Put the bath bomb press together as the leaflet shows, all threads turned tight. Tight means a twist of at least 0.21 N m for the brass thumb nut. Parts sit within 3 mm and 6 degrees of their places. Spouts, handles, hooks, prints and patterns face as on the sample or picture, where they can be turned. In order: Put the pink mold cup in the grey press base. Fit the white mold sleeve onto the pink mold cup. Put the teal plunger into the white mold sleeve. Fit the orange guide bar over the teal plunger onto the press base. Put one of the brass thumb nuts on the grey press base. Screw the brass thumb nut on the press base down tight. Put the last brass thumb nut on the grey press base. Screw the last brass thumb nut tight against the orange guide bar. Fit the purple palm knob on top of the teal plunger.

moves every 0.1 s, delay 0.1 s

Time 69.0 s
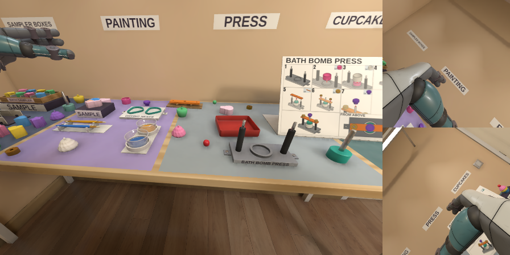C529 R614488299425496566565481573119t521486652i530630654m506630655e650608219 L415499356572497569567529431119t521513652i530370654m506370654e376617263 E503530

hold
R500498500 L500499500
R500495499e501494496 L500495499e500495500
R500491499e501490492 L500490499e501490498
R500486498e500485491 L500485498e502486497
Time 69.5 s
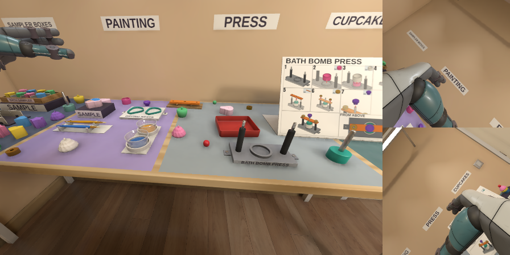C529 R614487300425496566565481573119t521486652i530630654m506630655e651607218 L415499356572497569567529431119t521513652i530370654m506370654e376617263 E503530

R500483498e500482491 L500482499e503483496
R500480499500500500500e500478491 L500479499e503479496
R500476500e501475492 L500476499e503476497
R500472500e503471493 L500473499501500500500e502474499
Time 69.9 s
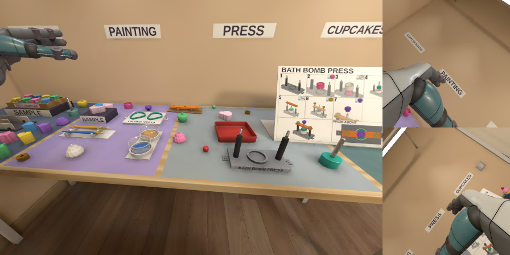C529 R614488303425496566565481573119t521486652i530630654m506630655e651607218 L415499359572497569567529431119t521513652i530370654m506370654e377617266 E503530

R500472499e504471494 L500472500e502474500
R500476500e501475494 L500476501e503476499
R500479500e499478494 L500479500e504478498
R500480500e499479495 L500480500e503479497
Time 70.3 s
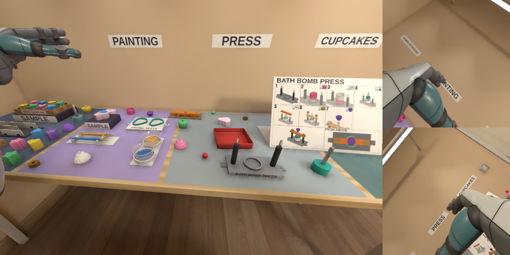C529 R614488306425496566565481573119t521486652i530630654m506630655e653607219 L415499362573497569566529431119t521513652i530370654m506370654e379618268 E503530

R500479500e500479496 L500478500e502478499
R500479500e499479496 L500479500e502478499
R500479500e500478496 L499479500e503478499
R500480500e499479496 L499480500e503479498
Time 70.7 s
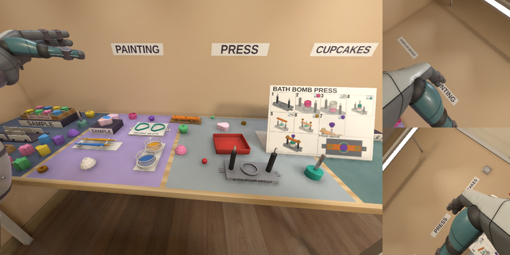C529 R614489308425496566565481573119t521486652i530630654m506630655e653607220 L415500365573497569566529431119t521513652i530370654m506370654e380618271 E503530

R500478501e500478497 L500479500e502478499
R500477501e501477497 L500478501e502477500
R500478500e500478497 L500478501e502478500
R500478500e500478497 L500478500e502478500
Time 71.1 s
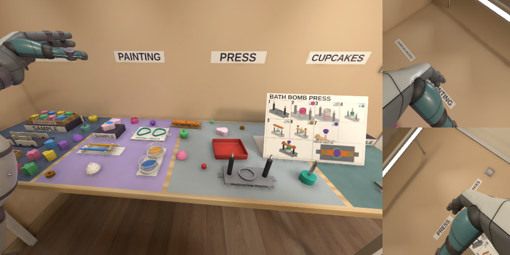C529 R614489311425496566565481573119t521486652i530630654m506630655e653607222 L415500368573497569566529431119t521513652i530370654m506370654e381619273 E503530

R500477500e501477498 L500477500e502477501
R500478500e500478498 L500478500e502478500
R500479500e500479498 L500479500e502478500
R500478500e501478498 L500478500e502478501
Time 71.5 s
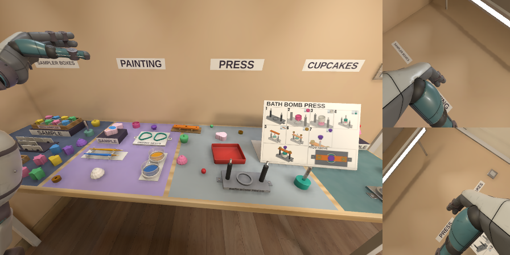C529 R614489313425496566565481573119t521486652i530630654m506630655e653607223 L415500370573497569566529431119t521513652i530370654m506370654e382619275 E503530

R500477500e501477499 L500477500e502478502
R500477500e501478499 L500478500e502478501
R500478500e500479498 L500479500e502478500
R500478500e500478498 L500477500e502477500
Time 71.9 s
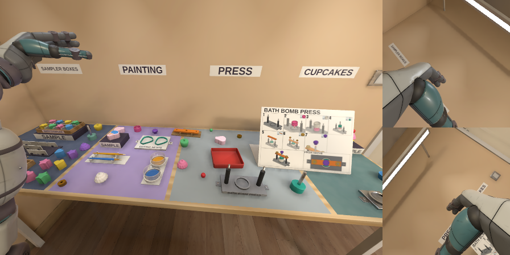C529 R614489315425496566565481573119t521486652i530630654m506630655e654606225 L416500372573497569566529431119t521513652i530370654m506370654e383619277 E503530

R501478500e499478498 L500477500e502477500
R501478500e499479498 L500479500e503478499
R500478500e499478499 L500478500e503478499
R499478500e499478498 L500477500e503477499
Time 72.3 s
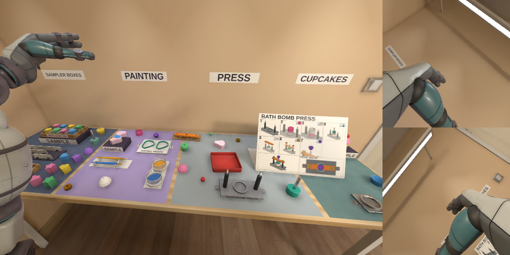C529 R615490318425495566565481573119t521486652i530630654m506630655e654607227 L416501375573497569566529431119t521513652i530370654m506370654e384619280 E503530

R500479500e498479498 L500479500e504478498
R500482501e496482497 L500484501e506481495
R500487501e494486497 L500487501e506484494
R500492501e496491496 L500492501499500500500e505489495
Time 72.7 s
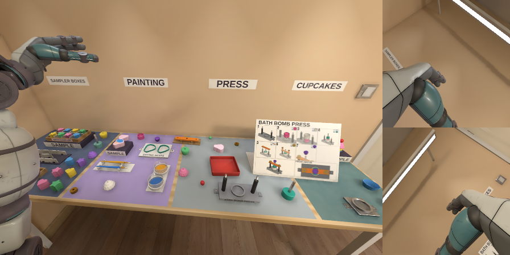C529 R615493322425496566565481573119t521486652i530630654m506630655e653610230 L416504379573497569566529431119t521513652i530370654m506370654e386622282 E503530

R500496502e499494497 L500497501e503494498
R500499502 L500500501
hold
L500499500
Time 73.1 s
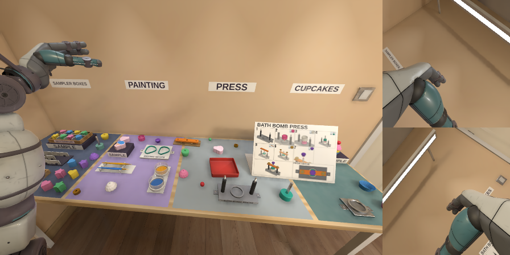C529 R615495324425496566565481573119t521486652i530630654m506630655e652611230 L416506380573497569566529431119t521513652i530370654m506370654e387623282 E503530

hold
hold
B502501498
B509503488
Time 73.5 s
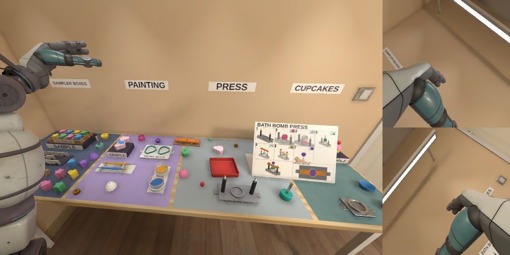C529 R615494324425496566565481573119t521486652i530630654m506630655e652611230 L416506380573497569566529431119t521513652i530370654m506370654e387623282 E503530

B520505473
B533508457
B544511444
B552513434
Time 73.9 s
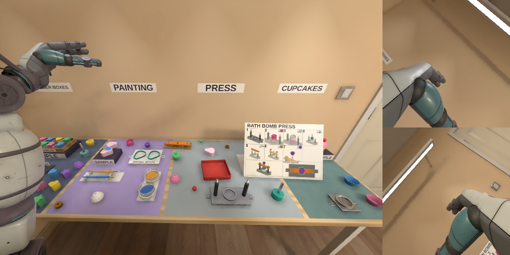C529 R615494323425495566566481573119t521486652i530630654m506630655e652611231 L416506380573497569567529431119t521514652i530370654m506370654e387623283 E503530

L500501504 B557513428
B558513426
B556513428
B551512434
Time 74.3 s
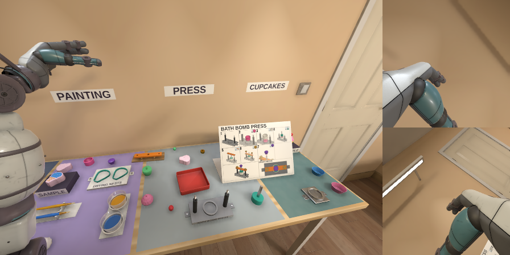C529 R615494323425496566565481573119t521486652i530630654m506630655e652611230 L416506380573497569566529431119t521514652i530370654m506370654e387623282 E503530

B544511443
B534509456
B522506471
B510502487
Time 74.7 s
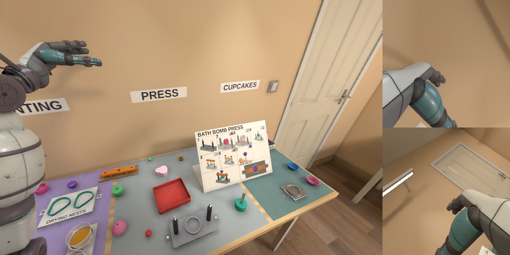C529 R615494324425496566565481573119t521486652i530630654m506630655e652610229 L416506380573497569566528431119t521514652i530370654m506370654e388623281 E503530

hold
hold
hold
hold
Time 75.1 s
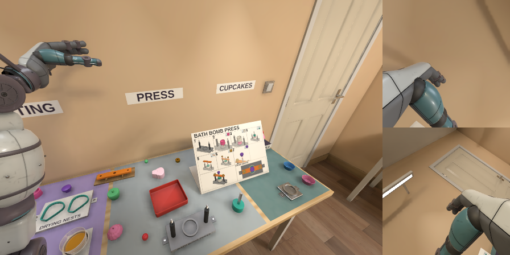C529 R615494323425495566565481573119t521486652i530630654m506630655e652611231 L416505380573497569566529431119t521514652i530370654m506370654e387623283 E503530

hold
hold
hold
hold
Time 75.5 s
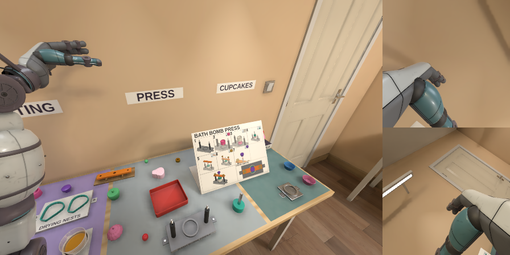C529 R615494324425496566565481573119t521486652i530630654m506630655e652610230 L416506380573497569566529431119t521514652i530370654m506370654e387623282 E503530

hold
hold
E500507
E501529
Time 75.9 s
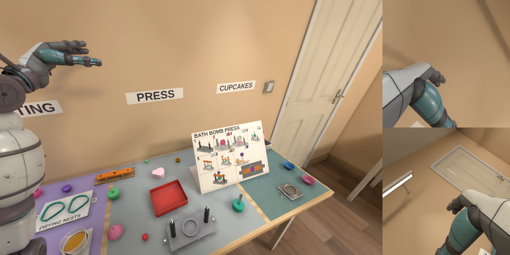C529 R615494324425496566565481573119t521486652i530630654m506630655e652610230 L416506380573497569566529431119t521514652i530370654m506370654e387623282 E503530

E503560
E504588
E505599
E504587
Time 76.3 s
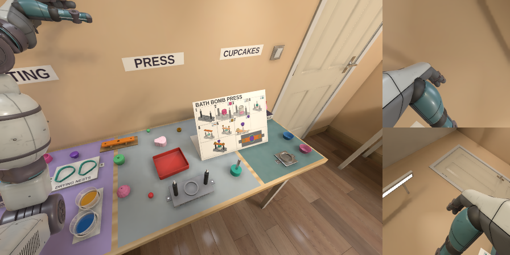C546 R616488325426496567566481572119t521486652i530630654m506630655e652604231 L418499384573497568566529430119t521514652i530370654m506370654e388616286 E504547

E503558
hold
hold
hold
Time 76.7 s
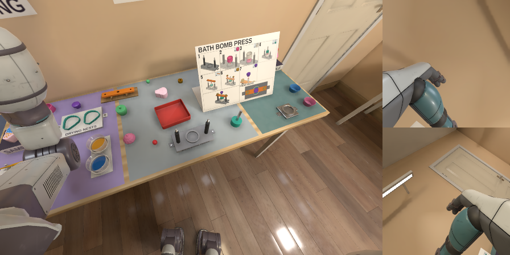C558 R617484327426496568567481572119t521486652i530630654m506630655e652600233 L419495388574497567565529430119t521514652i530370654m506370654e389613291 E504558

hold
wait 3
Li499500500m500508500
Li496500500m500532494
Li493500499m501562471
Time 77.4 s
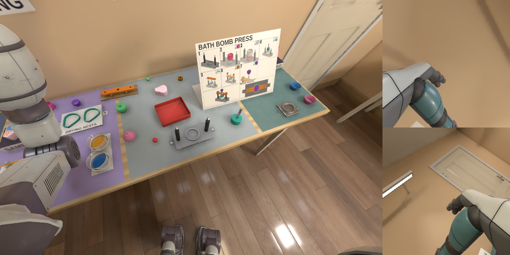C558 R617484327426496568567481572119t521486652i530630654m506630655e652600233 L419495388574497567565529430117t521514652i529371654m506382654e388613291 E504559

Li493500499m502564445
Lm502540452
hold
Lm501503491
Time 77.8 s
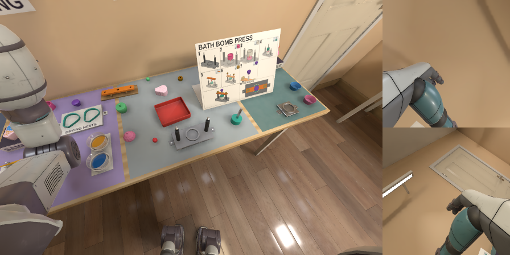C558 R617484327426496568567481572119t521486652i530630654m506630655e652600233 L419495388574497567565529430085t521514652i522371653m508445600e389613291 E504559

Lm501501493
hold
L495504499498500501500t500497501i500510502
L484512496494498504500t500494501i500513502
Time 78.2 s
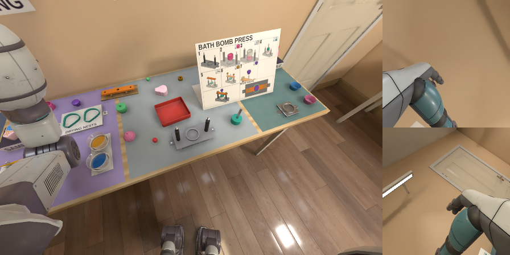C558 R617484327426496568567481572119t521486652i530630654m506630655e652600233 L419496388574498567565528429084t521513652i522373653m509446593e388612290 E504559

L472521493491497507500t500491501i500515501
L465529493488497509500t500490500i500512500
L463535494487497509500t500489500i500511500
L465537496486496509500t500489500i500506500
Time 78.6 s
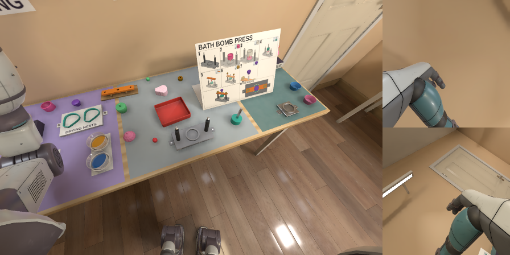C558 R617484327426496568567481572119t521486652i530630654m506630655e652600233 L406508385570517569565524428062t522501653i522391654m509446593e375610279 E504559

L467539497487496509500t500489500i500506500
L467539497487497509500t500489500i500505500
L467540497487497509500t500497500
L467539496488497508500t500489500i501513499m500500497
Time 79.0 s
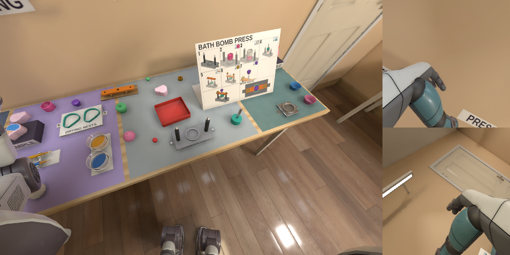C558 R617484327426496568567481572119t521486652i530630654m506630655e652600233 L391525384564537568566519427047t522489653i522398654m509446593e365609266 E504559

L468541497488496508500t500499500i500501500m499500500
L469541496488496508500t500498500i500501500
L470541496488497508500t500501500i499494501m500500501
L469540496489497508500
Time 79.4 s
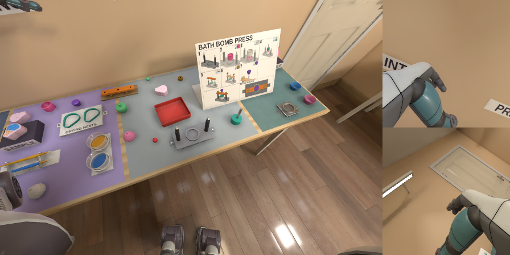C558 R617484327426496568567481572119t521486652i530630654m506630655e652600233 L378544381555555563568514428043t522486653i522401655m508446593e360608256 E504559

L469541496489497508500
L469541495489497508500
L470541494489497507500
L470542494490497507500
